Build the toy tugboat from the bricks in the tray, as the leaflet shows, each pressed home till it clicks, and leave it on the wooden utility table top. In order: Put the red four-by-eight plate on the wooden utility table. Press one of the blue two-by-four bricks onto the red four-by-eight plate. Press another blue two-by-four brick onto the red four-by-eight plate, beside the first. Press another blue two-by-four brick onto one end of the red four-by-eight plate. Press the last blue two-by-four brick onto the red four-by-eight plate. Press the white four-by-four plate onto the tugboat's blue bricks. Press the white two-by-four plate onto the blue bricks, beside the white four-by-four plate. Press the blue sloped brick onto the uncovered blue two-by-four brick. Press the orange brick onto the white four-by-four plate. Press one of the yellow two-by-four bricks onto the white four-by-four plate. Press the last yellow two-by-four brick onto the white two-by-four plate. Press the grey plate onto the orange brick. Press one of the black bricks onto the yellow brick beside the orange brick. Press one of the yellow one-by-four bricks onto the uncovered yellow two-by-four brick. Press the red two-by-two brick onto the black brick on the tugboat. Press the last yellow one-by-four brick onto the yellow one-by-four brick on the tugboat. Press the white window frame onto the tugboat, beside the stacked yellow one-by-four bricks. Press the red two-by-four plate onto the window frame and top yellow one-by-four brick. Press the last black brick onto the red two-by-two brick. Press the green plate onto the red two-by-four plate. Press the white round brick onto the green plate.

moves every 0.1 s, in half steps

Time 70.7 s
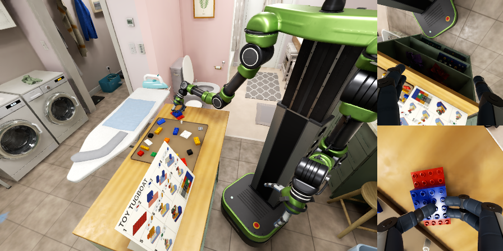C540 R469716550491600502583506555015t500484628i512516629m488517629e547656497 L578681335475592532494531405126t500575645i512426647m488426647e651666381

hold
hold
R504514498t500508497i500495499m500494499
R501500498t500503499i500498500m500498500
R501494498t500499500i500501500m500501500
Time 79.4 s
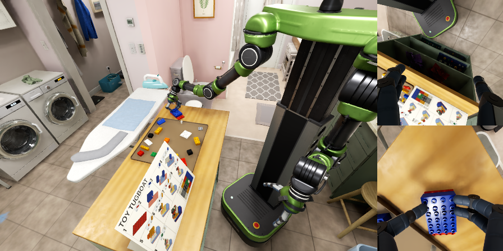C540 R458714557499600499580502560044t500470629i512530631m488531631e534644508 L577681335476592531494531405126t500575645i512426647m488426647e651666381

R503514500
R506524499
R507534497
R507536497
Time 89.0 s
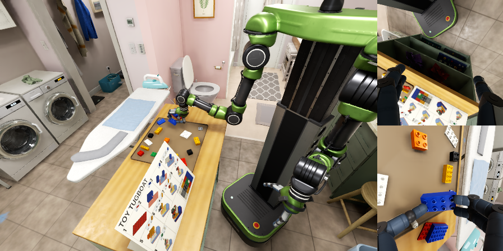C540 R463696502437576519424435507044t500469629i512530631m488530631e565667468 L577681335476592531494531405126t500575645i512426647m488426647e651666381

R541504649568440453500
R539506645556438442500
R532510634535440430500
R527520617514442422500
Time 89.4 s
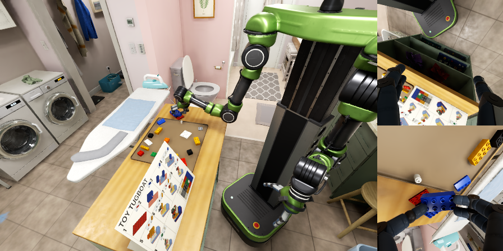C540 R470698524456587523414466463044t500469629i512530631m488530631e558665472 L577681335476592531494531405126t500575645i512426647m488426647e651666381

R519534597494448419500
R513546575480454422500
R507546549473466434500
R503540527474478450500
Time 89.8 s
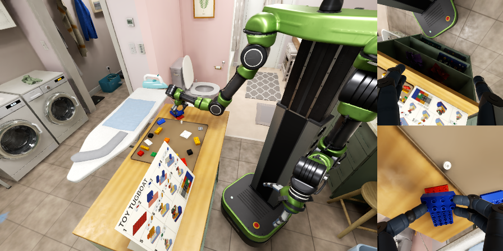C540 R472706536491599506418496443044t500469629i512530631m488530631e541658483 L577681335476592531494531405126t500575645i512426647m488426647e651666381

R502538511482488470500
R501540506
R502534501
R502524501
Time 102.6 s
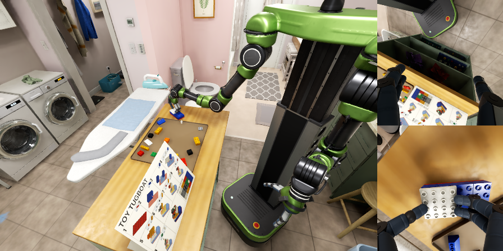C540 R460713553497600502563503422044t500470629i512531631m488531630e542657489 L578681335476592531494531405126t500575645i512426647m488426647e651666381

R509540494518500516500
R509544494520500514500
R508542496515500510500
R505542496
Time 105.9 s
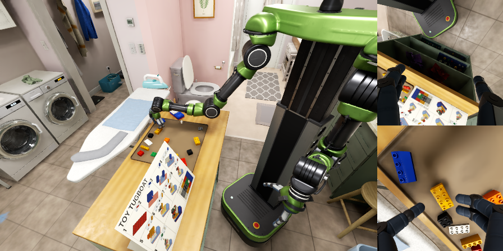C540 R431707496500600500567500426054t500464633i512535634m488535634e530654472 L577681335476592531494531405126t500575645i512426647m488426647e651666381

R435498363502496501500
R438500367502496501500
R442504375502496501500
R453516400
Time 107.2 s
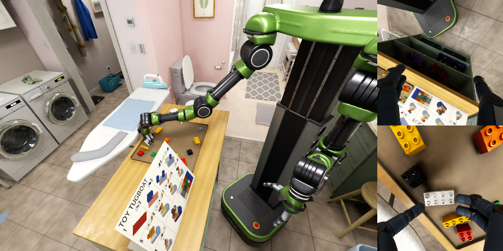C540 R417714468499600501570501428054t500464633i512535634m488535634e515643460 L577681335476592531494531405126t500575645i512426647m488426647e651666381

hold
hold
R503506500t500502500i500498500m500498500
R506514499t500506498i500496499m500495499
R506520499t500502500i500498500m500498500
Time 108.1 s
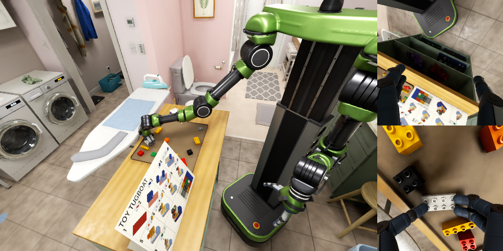C540 R418718468499600501570501428043t500470631i512531633m488531633e515643460 L578681335476592531494531405126t500575645i512426647m488426647e651666381

Rt500495499i500502498m500502498
hold
Rt500496499i500503499m500503499
Rt500499500
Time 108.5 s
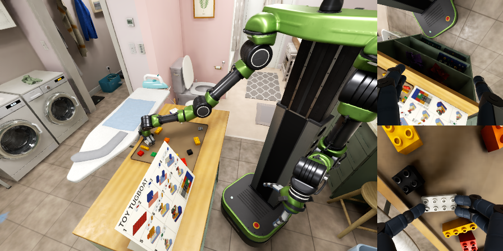C540 R417719468499600501570501428050t500466630i512532630m488532630e514642460 L577681335476592531494531405126t500575645i512426647m488426647e651666381

Rm500502500
Rt500506500i500499500m500499500
Ri500499500m500499500
hold
Rt500501499i500497499m500496499
Rt500501498i500496499
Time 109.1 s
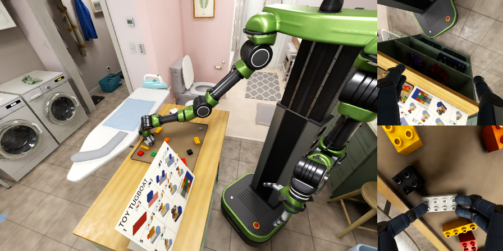C540 R418719468499600501570501428046t500470630i512533630m488533630e514642460 L577681335476592531494531405126t500575645i512426647m488426647e651666381

Rt500503498i500494499m500494499
R503498500
hold
R503490500t500504499
R503478500t500505498i500496499m500496499
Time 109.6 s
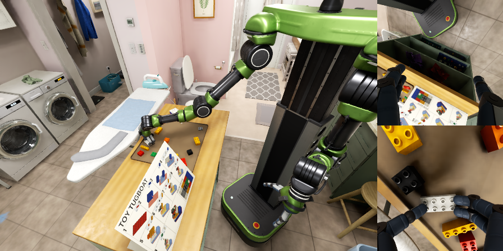C540 R418719468499600501570501428044t500469629i512530630m488530630e515642460 L577681335476592531494531405126t500575645i512426647m488426647e651666381

R503466500t500506498i500495499m500495499
R503460500
R503464500
Rt500508497i500494498m500494498
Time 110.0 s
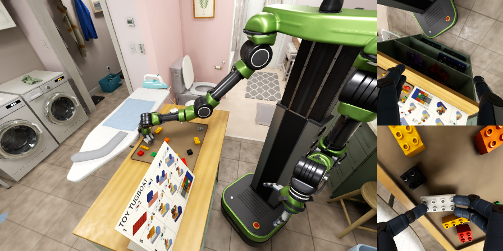C540 R418713468499600501570502428044t500469629i512530630m488530630e516644460 L577681335476592531494531405126t500575645i512426647m488426647e651666381

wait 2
Rt500509496i500493498m500493498
hold
R503494502500504500500t500511496i500492498m500492498
R509474511500514500500
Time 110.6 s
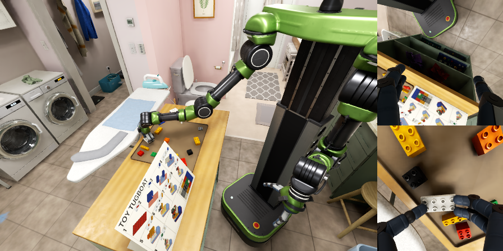C540 R418712468499600501570501428044t500469629i512530631m488530630e516644460 L577681335476592531494531405126t500575645i512426647m488426647e651666381

R520456527500530500500t500512495i500490497m500491497
R540452558500548500500
R562462589500562500500t500513495m500489497
R575478612501570498500
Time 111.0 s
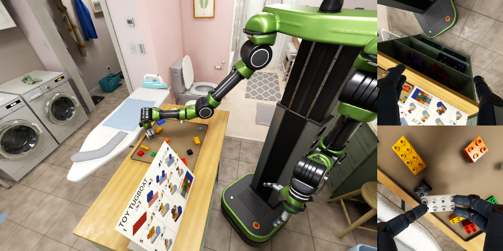C540 R422706475499600501552501415044t500470629i512530631m488530631e519646462 L577681335476592531494531405126t500575645i512426647m488426647e651666381

R583490621501574498500t500514494i500488496m500489496
R584496624501574498500
R584498624501574498500
R584498624501574498500
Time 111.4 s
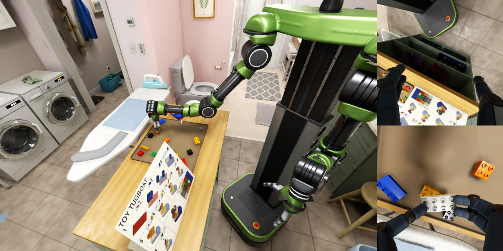C540 R435705495500600501514501401044t500470629i512530631m488530631e524650469 L577681335476592531494531405126t500575645i512426647m488426647e651666381

R584498624501574498500
R584498624501574498500
R584498624501574498500
R584498624501574498500
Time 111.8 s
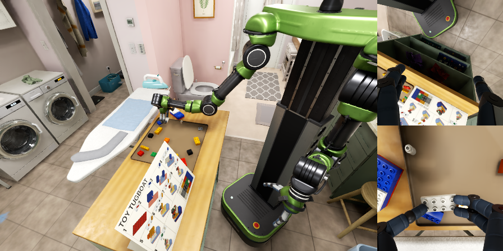C540 R448705515501600501472501404044t500470629i512530631m488530631e527651477 L577681335476592531494531405126t500575645i512426647m488426647e651666381

R584498624500574500500
R582500620500572500500
R578504612500568500500
R564512590501558498500
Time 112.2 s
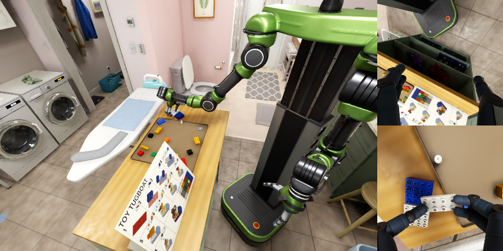C540 R461706535501600500436501423044t500470629i512530631m488530631e529650486 L577681335476592531494531405126t500575645i512426647m488426647e651666381

R547522565501544498500m500488496
R525526537501528498500
R513528516
R505520506
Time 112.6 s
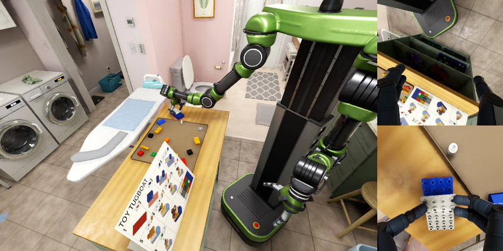C540 R467710543502600500422502437044t500470629i512530631m488530631e528648491 L577681335476592531494531405126t500575645i512426647m488426647e651666381

R503514502
hold
hold
hold
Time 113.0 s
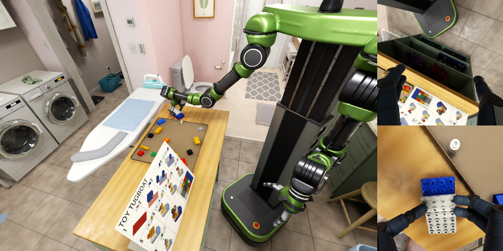C540 R467712544502600501422502438044t500470629i512530631m488530631e528648491 L577681335476592531494531405126t500575645i512426647m488426647e651666381

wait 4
R501498498499500502500
R500500500
R500502500
R500504500
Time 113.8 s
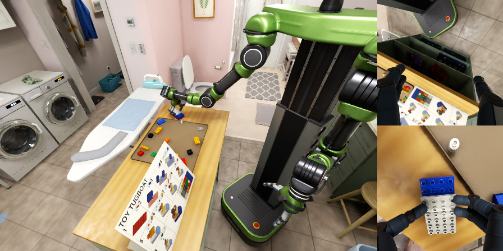C540 R467712544501600500422501438044t500470629i512530631m488530631e528648491 L577681335476592531494531405126t500575645i512426647m488426647e651666381

R503510500
R504516498
R505524496
R505534496
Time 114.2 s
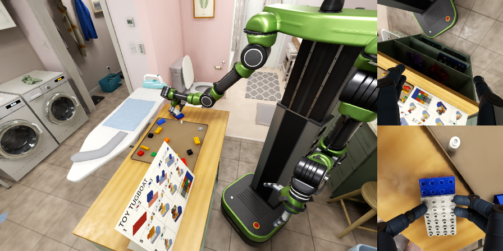C540 R467713544501600501422501438044t500469629i512530630m488530630e528648492 L578681335476592531494531405126t500575645i512426647m488426647e651666381

R507536497
R508534496
hold
hold
R506516499t500512496i500491498m500491498
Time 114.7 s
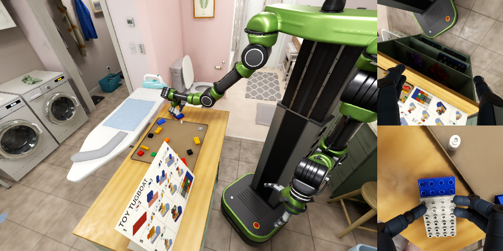C540 R466714543500600501422501438044t500469628i512530629m488530629e527647492 L578681335475592532494531405126t500575645i512426647m488426647e651666381

R503500500t500504499i500497500m500497500
R503496500t500499501i500501500m500501500
R503492500t500498503i500502501m500502501
R504482501t500497505i500503503m500503503
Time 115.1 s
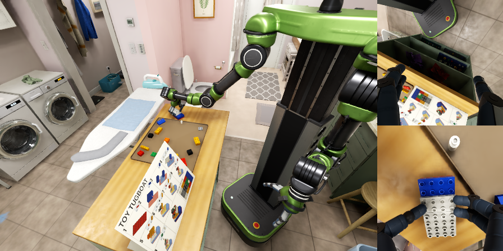C540 R466714544501600500422501438045t500468629i512530630m488530629e527648492 L577681335476592531494531405126t500575645i512426647m488426647e651666381

R504470498500496500500i500503503m500503503
R495464494502482501500
R482464487502462501500i500502502m500502502
R462472478502438501500t500499500
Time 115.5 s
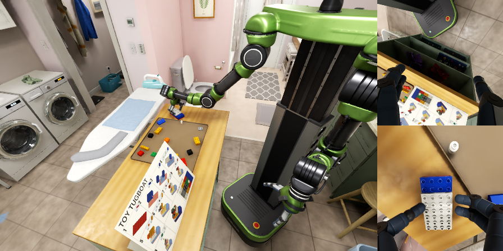C540 R465709543501600501427501432051t500465633i512533633m488533632e528649490 L577681335476592531494531405126t500575645i512426647m488426647e651666381

R446480469501420498500m500501502
R435488461503408500500t500499500
R431494458503404500500
R430496457504402501500
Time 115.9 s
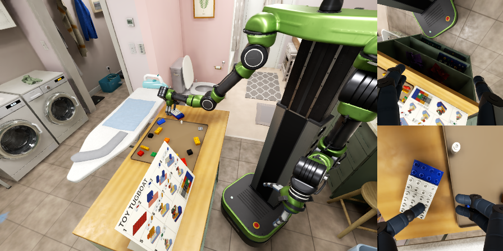C540 R456707538501600502466502406053t500465633i512535634m488534634e528650486 L577681335476592531494531405126t500575645i512426647m488426647e651666381

R430496457504402501500
R429496459503402502500
R430498457503404502500
R433500460502406504500
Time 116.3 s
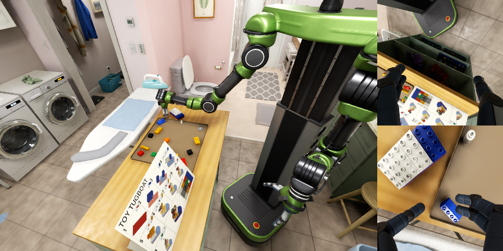C540 R444707531500600504521504402053t500464633i512535634m488534634e529651482 L577681335476592531494531405126t500575645i512426647m488426647e651666381

R436500462502412504500
R448502470502426504500
R460504477500442503500
R478514487500464503500
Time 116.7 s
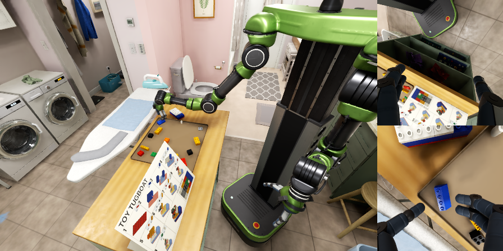C540 R434707525497600504561505421053t500464633i512535634m488534634e528651481 L577681335476592531494531405126t500575645i512426647m488426647e651666381

R490522493
R500520497
R503512500500498500500
hold
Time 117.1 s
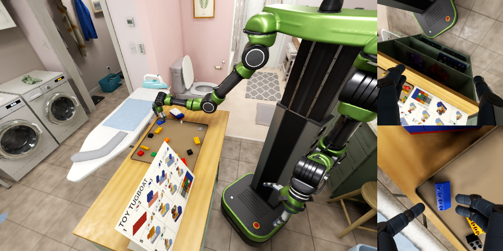C540 R432711524496600504567505426053t500464633i512535634m488534634e528651481 L577681335476592531494531405126t500575645i512426647m488426647e651666381

R503498500
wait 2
R503500500t500505497i500495497m500495497
hold
R504502501i500495497m500496497
R504502501t500503499i500497499m500497499
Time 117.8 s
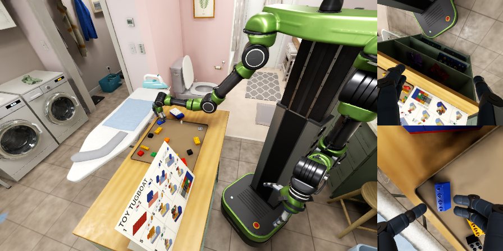C540 R432711525496600504567505426044t500469630i512530631m488530631e528651481 L577681335476592531494531405126t500575645i512426647m488426647e651666381

R504504501t500506499i500495499m500494499
Ri500495500
R503502500t500506500i500495500m500494500
R503502500t500505500i500495500m500495500
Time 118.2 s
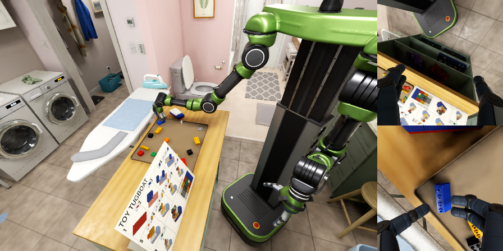C540 R433712525496600504567505426033t500474629i512525630m488525631e528651481 L577681335476592531494531405126t500575645i512426647m488426647e651666381

R501502498t500505500i500495500m500495500
R501504498t500505500i500495500m500495500
R503510500t500505500i500495500m500495500
R504516498t500505500i500495500m500495500
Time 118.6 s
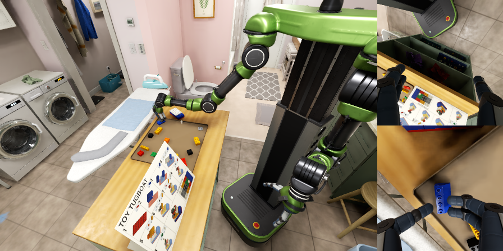C540 R433713525496600504567505426022t500480630i512520630m488519631e528651481 L577681335476592531494531405126t500575645i512426647m488426647e651666381

R503516500t500505500i500495500m500495500
R503512500t500505500i500495500m500495500
Rt500505500i500495500m500495500
Rt500505500i500495500m500495500
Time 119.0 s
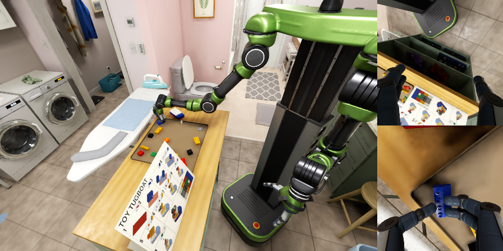C540 R433715525496600504567505426010t500486630i512514631m488513631e528651481 L577681335476592531494531405126t500575645i512426647m488426647e651666381

Rt500505500i500495500m500495500
R503498500t500505500i500495500m500495500
Rt500505500i500495500m500495500
R503496500t500504500i500495500m500495500
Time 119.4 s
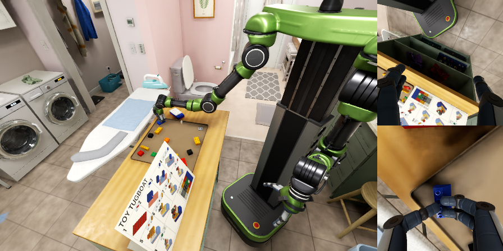C540 R433716525496600504567505426000t500492630i512509631m488508631e528651481 L577681335476592531494531405126t500575645i512426647m488426647e651666381

R503484500t500502499i500499500m500498499
R503472500t500505495i500497497m500496496
R503462500t500509492i500494495m500493494
R503462500t500511492i500493495m500492495
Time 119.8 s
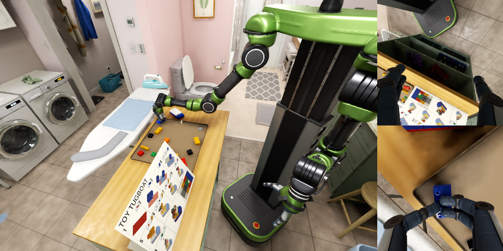C540 R433712525496600504567505426000t500491630i512508630m488508631e528651481 L577681335476592531494531405126t500575645i512426647m488426647e651666381

R504472498
Rt500508495i500495498m500494497
hold
hold
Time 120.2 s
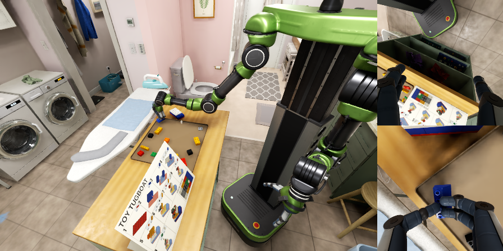C540 R433709524496600504567505426000t500491629i512508630m488508631e528651481 L577681335476592531494531405126t500575645i512426647m488426647e651666381

hold
R514474505502502501500
R532454510502504501500
R567450523503506502500
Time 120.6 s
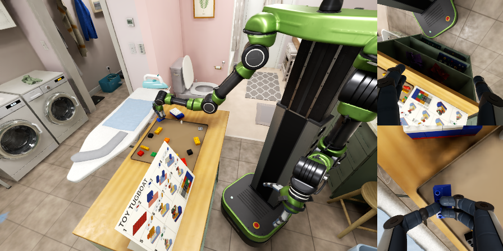C540 R434707525496600504566506425000t500491629i512508630m488508631e530652481 L577681335476592531494531405126t500575645i512426647m488426647e651666381

R599460534503506502500
R626478541503506502500t500509494i500495497
R635488545503506502500i500494496m500493496
R635498545505506503500t500511493i500493496m500492496
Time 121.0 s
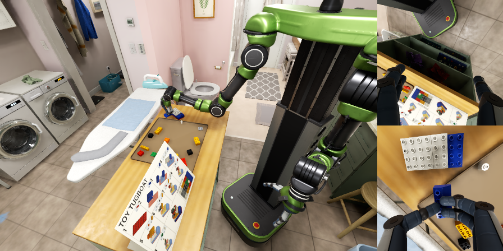C540 R451702531495600506564508423000t500492629i512508630m488508631e544660479 L577681335476592531494531405126t500575645i512426647m488426647e651666381

R625504542506506502500
R602516533
R574524523503504500500t500509494i500494497m500493496
R544530514t500508495i500495498m500494497
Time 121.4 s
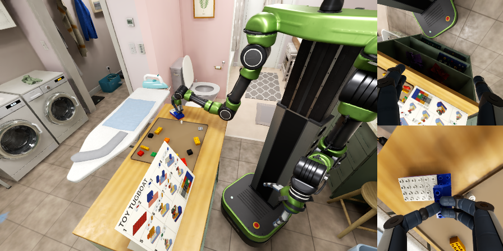C540 R469704537494599509562511422000t500492630i512508630m488508631e557664476 L577681335476592531494531405126t500575645i512426647m488426647e651666381

R520528507
R508524503
R502514501
R502506501
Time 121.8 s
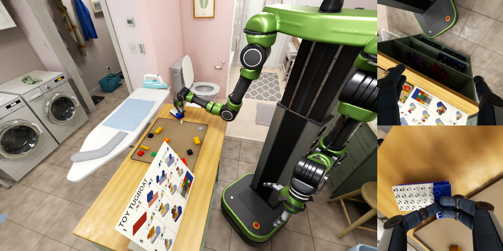C540 R471708538494599509561511422000t500492630i512508631m488508631e559665476 L577681335476592531494531405126t500575645i512426647m488426647e651666381

hold
hold
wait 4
R503500502498498499500
R501502506495498497500
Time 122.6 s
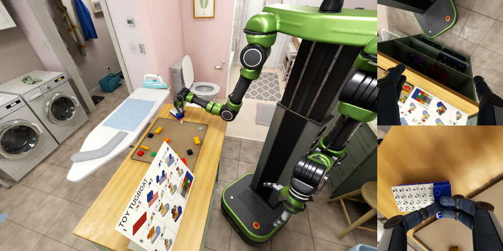C540 R471709538494599509561511422000t500492630i512508631m488508631e559665476 L577681335476592531494531405126t500575645i512426647m488426647e651666381

R503504507
R502504504
R504508501498500499500
R503512500
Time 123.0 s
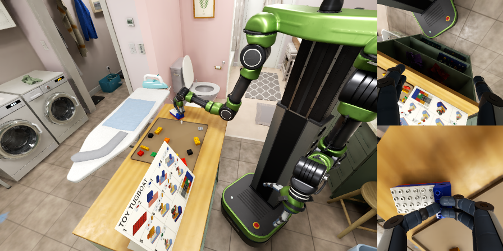C540 R471709539496600507562508422000t500492630i512508631m488508631e558664477 L577681335476592531494531405126t500575645i512426647m488426647e651666381

R504516498
R506518499t500509494i500495497
Rt500510493i500494496m500493496
R507514497t500511492
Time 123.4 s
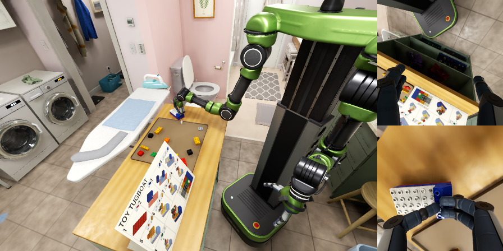C540 R471710539495600507562509422000t500491629i512508630m488508630e558664477 L578681335476592531494531405126t500575645i512426647m488426647e651666381

Rt500511493
Ri500494497
Rm500493497
hold
R505514496498500496500
R506518495496500495500
R507522493500500500500
